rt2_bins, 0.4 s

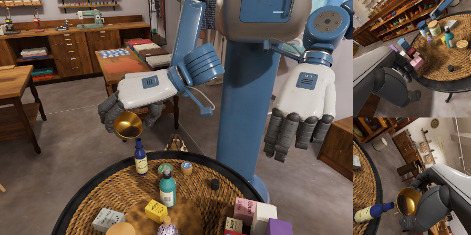R 647 -373 1195, -18 -51 -84, 58 -75 33, 72, tips 22 16 177, 33 109 178, 9 110 178, -14 61 79, -31 59 72. L 661 33 1199, 0 0 -100, -95 31 0, 32, tips 21 -40 177, 34 -93 178, 9 -93 177, -14 -57 94, -30 -55 84. Camera 1130 -97 1536, -83 -22 -51, -24 97 -2

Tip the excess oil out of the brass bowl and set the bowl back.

0 128 128 128 128 128 128 148 128 128 128 128 128 128 128 128 128 128 128 128 128 128 128 128 128 128 128 128 128 195 128 128 128 128 128 128 128 128 128 128 128 128 128 128 128
